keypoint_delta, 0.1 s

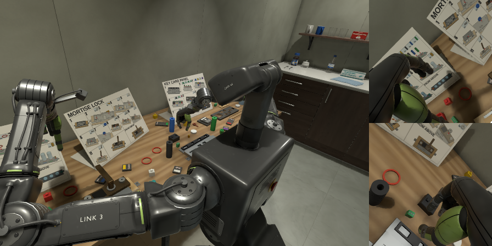R 31 556 918, 5 100 -4, -84 6 54, 14, tips 15 26 125, 15 66 125, 6 43 74, -10 40 66, -21 39 59. L -395 399 541, 1 100 -2, 60 -2 -80, 86, tips 15 4 125, 24 -95 126, 6 -98 125, -10 -40 67, -21 -40 60. Base. Camera 703, 3 50 87, 100 -7 0

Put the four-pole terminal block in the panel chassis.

R474534515518495489519501489t500500500i500500500m500500499r500500500l500500499 L484536492474497495533503487t500489500i500510500m500512500r500500500l500501501 B500500500
